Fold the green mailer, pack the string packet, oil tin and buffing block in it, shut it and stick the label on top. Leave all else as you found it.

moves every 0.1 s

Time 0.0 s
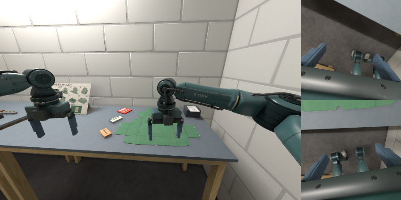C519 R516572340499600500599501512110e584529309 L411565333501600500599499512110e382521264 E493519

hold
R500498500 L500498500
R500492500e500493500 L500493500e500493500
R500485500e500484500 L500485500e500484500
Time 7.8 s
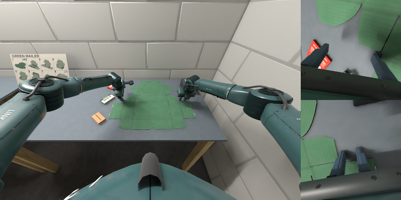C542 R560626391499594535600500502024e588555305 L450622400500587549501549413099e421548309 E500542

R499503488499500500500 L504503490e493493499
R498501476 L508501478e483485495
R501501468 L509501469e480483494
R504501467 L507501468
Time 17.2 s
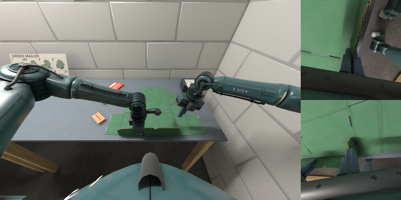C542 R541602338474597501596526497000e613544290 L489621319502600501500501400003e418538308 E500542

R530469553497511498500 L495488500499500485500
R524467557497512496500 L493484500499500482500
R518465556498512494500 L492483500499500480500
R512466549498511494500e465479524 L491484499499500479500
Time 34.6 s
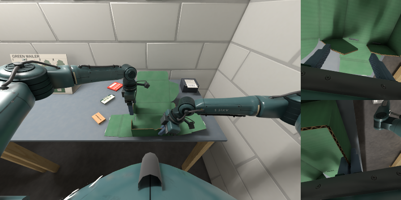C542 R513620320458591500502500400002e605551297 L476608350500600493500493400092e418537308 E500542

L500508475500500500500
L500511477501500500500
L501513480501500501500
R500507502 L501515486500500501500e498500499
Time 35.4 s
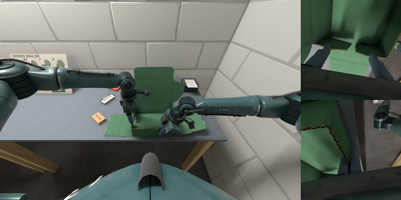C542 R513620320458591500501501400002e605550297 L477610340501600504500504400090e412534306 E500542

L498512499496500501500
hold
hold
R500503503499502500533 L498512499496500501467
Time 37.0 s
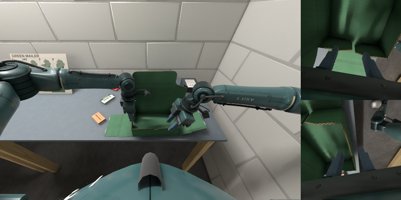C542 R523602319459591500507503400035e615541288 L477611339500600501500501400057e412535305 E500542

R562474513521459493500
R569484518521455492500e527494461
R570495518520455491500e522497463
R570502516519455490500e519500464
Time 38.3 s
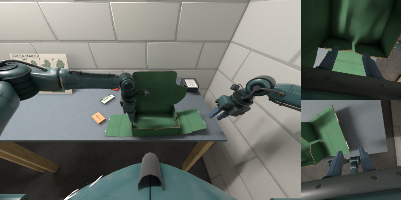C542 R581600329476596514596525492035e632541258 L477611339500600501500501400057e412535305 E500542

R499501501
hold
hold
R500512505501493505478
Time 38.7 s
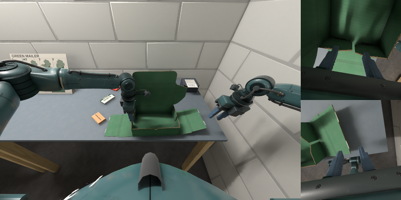C542 R580601330475596514596526493035e632541258 L477611339500600501500501400057e412535305 E500542

R501525509502488511500
R504537507502491514500
R504541503501497514500
R497533500500500510500
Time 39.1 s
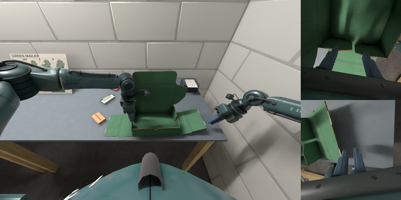C542 R582616332456589512590544504013e632545258 L477611339500600501500501400057e412535305 E500542

R487518499500500506500
R479500499500500506500
R476486500499500506500
R477476500500500500500e499492505
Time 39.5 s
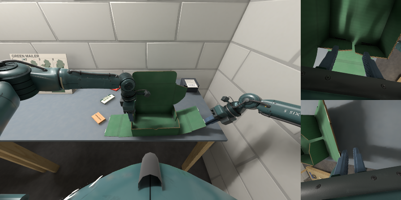C542 R573615332449585512586551504013e631547260 L477611339500600501500501400057e412535305 E500542

R479472500500500494500
R487481500500500494500
R495494500
hold
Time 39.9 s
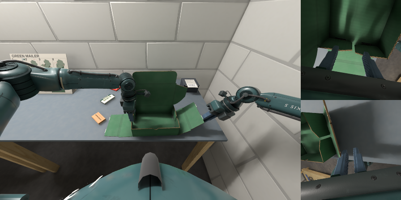C542 R569608331455588512589545504013e631544262 L477611339500600501500501400057e412535305 E500542

hold
R496490505498499497540
R489480511497498495500
R477476516496497496500
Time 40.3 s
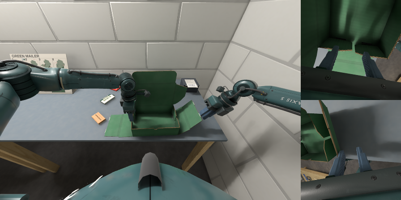C542 R565603334458590509591542504032e629543266 L477611339500600501500501400056e412535305 E500542

R466480516494497499500 L499506500
R459486516493497501500
R457493515494498500500e475496540
R458501509496499500500e477497532
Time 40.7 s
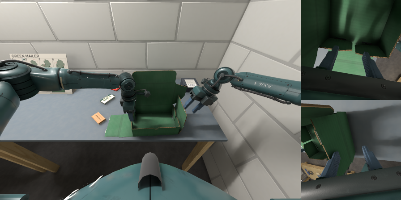C542 R550598339458591499591542504053e620541282 L477611339500600501500501400056e412535305 E500542

R462508503500500500500e482499522
R470515502505502500500e489503513
R478520504509504500500
R486524506512505498500
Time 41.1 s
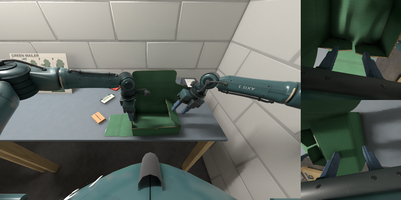C542 R536603341458591508591542504053e615541288 L477611339500600501500501400056e412534305 E500542

R492526508515506494500
R497526509517506487500
R500524509518505481500
R500521510519504481500
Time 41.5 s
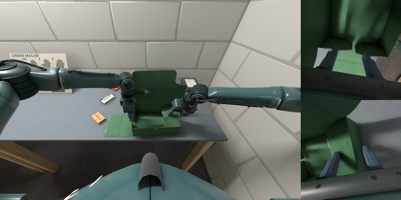C542 R535613344478592533598521505053e611542292 L477611339500600501500501400056e412534305 E500542

R500519509518503483500
R502519506516502485500
R503516504514502488500
R502510502509501493500
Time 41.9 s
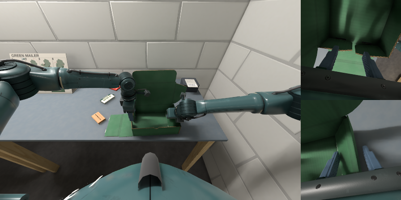C542 R535619347496584554600501505053e604545297 L477611339500600501500501400056e412534305 E500542

hold
hold
hold
R502502500500500500460
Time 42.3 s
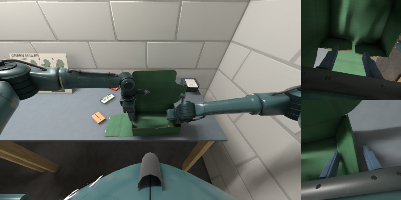C542 R535619347497584555600500505053e604546298 L477611339500600501500501400056e412534305 E500542

R503502501500500500460
R505501501500500499460
R507500501
R507499501
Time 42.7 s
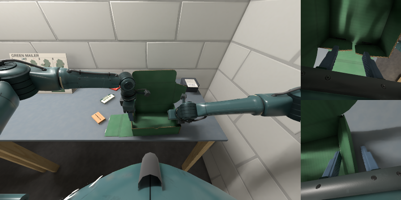C542 R537620347497584555600500505046e605546297 L477611339500600501500501400056e412534305 E500542

R506498501500500500460
R504498501500500500462
hold
hold
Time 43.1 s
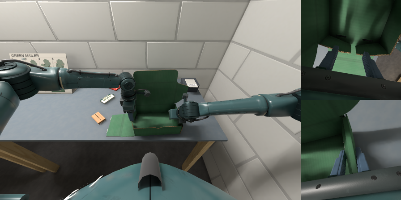C542 R538619347496584555600501505022e606546296 L477611339500600501500501400057e412534305 E500542

hold
hold
hold
hold
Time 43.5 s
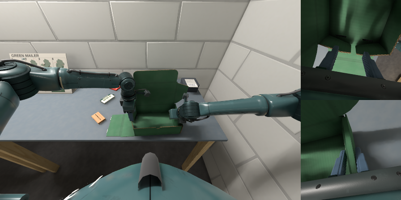C542 R538619347496584555600502505021e607546295 L477611339500600501500501400057e412534305 E500542

R501501501
hold
hold
hold
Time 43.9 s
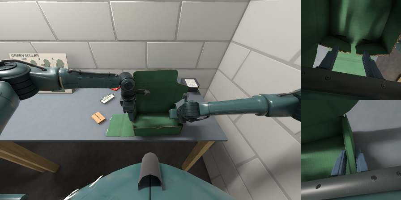C542 R538619347496584555600502505020e607546295 L477611339500600501500501400057e412534305 E500542

hold
hold
hold
hold
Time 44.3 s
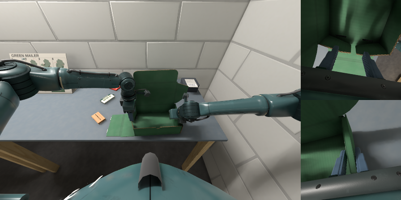C542 R538619347496584555600502505020e607546295 L477611339500600501500501400057e412534305 E500542

hold
hold
hold
hold
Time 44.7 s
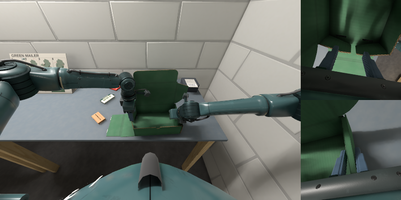C542 R538619347496584555600502505019e607546295 L477611339500600501500501400057e412534305 E500542

hold
hold
hold
hold
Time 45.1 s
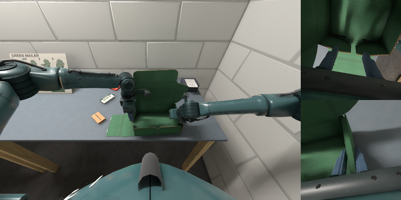C542 R538619347496584555600501505019e607546295 L477611339500600501500501400057e412534305 E500542

hold
hold
hold
hold
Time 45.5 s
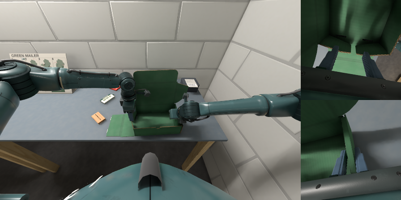C542 R538619347496584555600501505018e607546295 L477611339500600501500501400057e412534305 E500542

R500500501499500503500
R501500501499501507500
R500500501499500509500
R499499500500500510500
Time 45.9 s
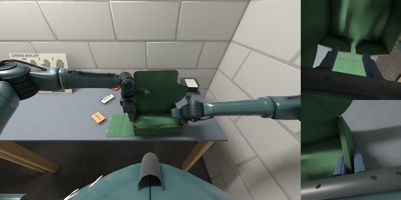C542 R539619347489583554599510505013e610546292 L477611339500600501500501400057e412534305 E500542

R499498500500500508500
hold
R498497500500500500500
R498498500500500496500
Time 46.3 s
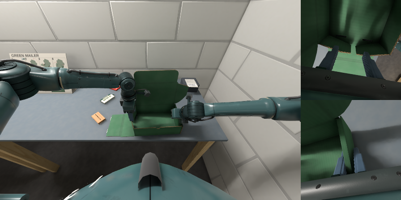C542 R539619347490583554599509504013e610547292 L477611339500600501500501400057e412534305 E500542

R497499500500499493500
R497501501500499491500
hold
R498501500500500498500
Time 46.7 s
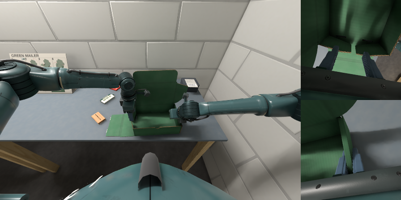C542 R539619347498584555600499505009e607546295 L477611339500600501500501400056e412534305 E500542

R498500500500500500500
hold
hold
R498503500500500501508
R498506500
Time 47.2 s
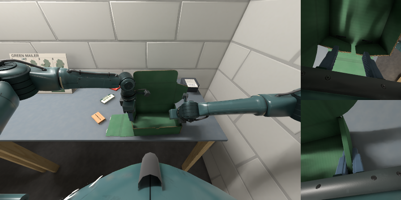C542 R539619347498584555600499504009e606546296 L477611339500600501500501400056e412534305 E500542

R497510500
R498514500
R498518499
R498520499
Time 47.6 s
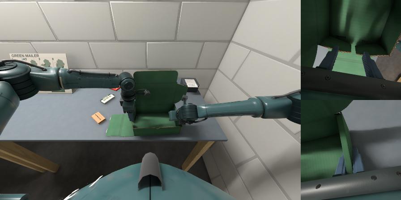C542 R538622347498583555600499504009e606548296 L477611339500600501500501400056e412535306 E500542

R498519499
R498521500
R498520500500499501508
R498520500
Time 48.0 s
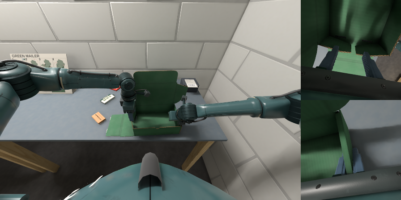C542 R538623347498585553600500504010e605548297 L477611340500600501500501400056e412535306 E500542

hold
hold
hold
hold
R499509501502500501490 L503491495499496500497
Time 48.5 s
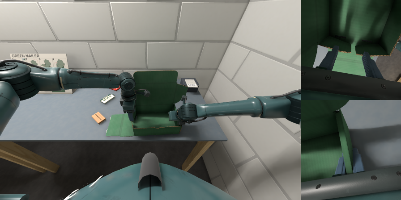C542 R538623347498585553600500505010e605548297 L477611339500600501500501400056e412535306 E500542

R499501501 L503476491499490500500
R500499501502500503500 L495461495499477497500
R501498501502501506500 L482455499499464494500e473478483
R502499501501500510500 L466460499499455493500e463479475
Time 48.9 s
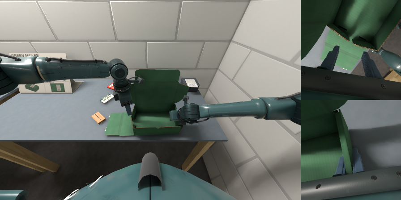C542 R539623347493584554600505505009e607549294 L472594337505600501539498408053e406528301 E500542

R502499500500500513500 L454468497498450495500
R502500500499500516500 L447474496496448496500
R502499500499500517500 L447475497495448497500
R503498500499500516500 L453478499495451499500e475492472
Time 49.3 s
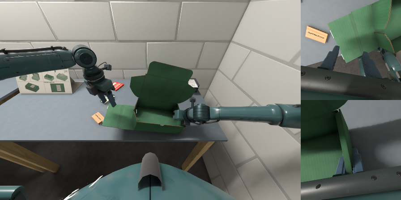C542 R540623347474581553596528505009e615550287 L450583335510599501591491460053e389525287 E500542

R502498500499500515500 L461483501495454500500
R502500501499500513500 L472495499496465498500
R502500501499501511500 L482507496497477497500
R501499500500501507500 L490517496499488497500
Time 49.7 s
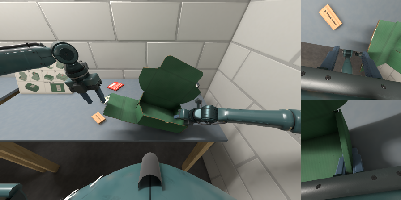C542 R541622347460575552589545504009e620551281 L439582335513599501599487505053e382524279 E500542

R500500499500500505500 L498523499
L514525501
L529521502e515501520
R500501500500500497500 L533503502500500499500e515496518
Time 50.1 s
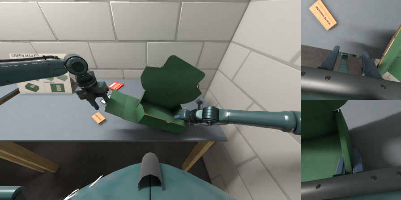C542 R541623347458575552588547504009e620551280 L447591335514599501599486507053e384527282 E500542

R498500500500500494500 L528487502500500497500e512492512
R497499500501500489500 L521485502
R497500500501500486500e488495516 L517493501500500498500
R498502500501499483500 L517503501500500496500
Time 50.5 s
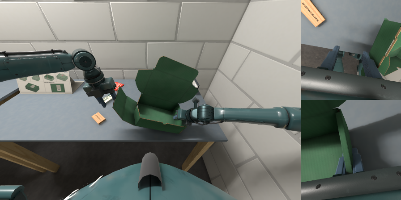C542 R539623347470580553594533504009e617551284 L455587336517598501598483507053e388525286 E500542

R498502500502499482500 L518512501501500492500
R498502500502499481500 L518521501501500487500
R498501501502500483500 L519527501501500485500
R498501501502500485500 L522527502501500486500
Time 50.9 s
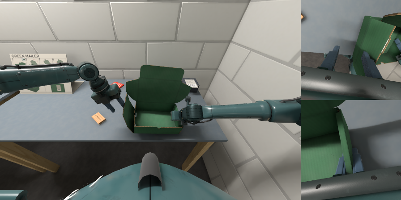C542 R539623347491584554600508505009e610549292 L464596336535594502594465507053e387531287 E500542

R499501500501500489500 L527521502501500489500
R500501500501500494500 L533513502501500493500e515507515
L535508503501500498500
L529511505505498500500
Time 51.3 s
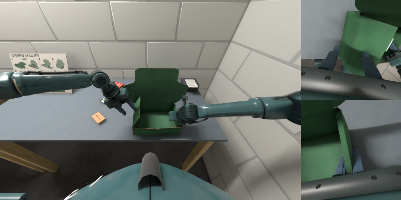C542 R539623347497584554600501504009e606548295 L477601337542591504591458506053e392535292 E500542

L522517507509496501500
R498501500 L513522508512495503500
L508524509514494507500
L503524509516494515500
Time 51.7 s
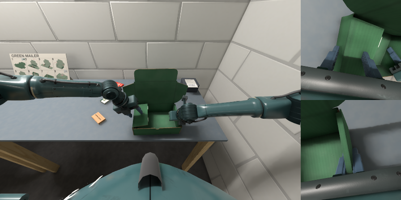C542 R539623347499585553600499504009e606548296 L482611340534591523593464506054e398535297 E500542

L499522510517494521500e535492521
L498520511517495521500
L498518510516496519500
L497517506515497516500
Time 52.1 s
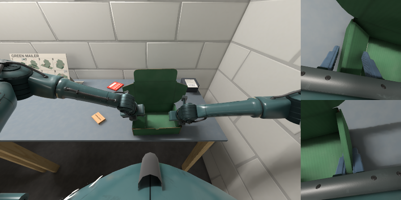C542 R538623347498585553600500504009e605548296 L482619344505589546599491506054e412534305 E500542

L497515503513498513500
L498510501508499508500
hold
hold
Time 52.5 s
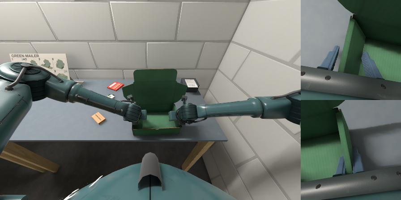C542 R538623347498584554600500504009e606548296 L482622344497584555600499507054e419537308 E500542

hold
L498504501500500501460
L497506500500500501460
L495505500500500500460
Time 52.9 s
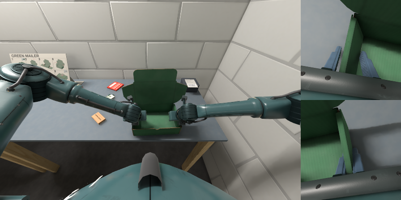C542 R538623347498584554600500505009e606548296 L481623344496584555600500507040e419538308 E500542

L494501500500500500460
L493499500500500500465e495496498
L493499500e498494499
L495499500e501495500
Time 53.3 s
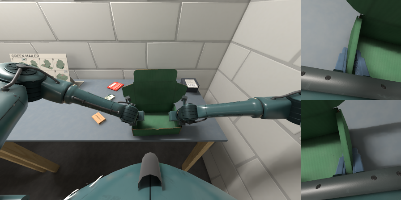C542 R538624347497585553600500505009e606549295 L479623344498584555600499506012e416537307 E500542

L498498500e501498500
hold
hold
hold
R500501501
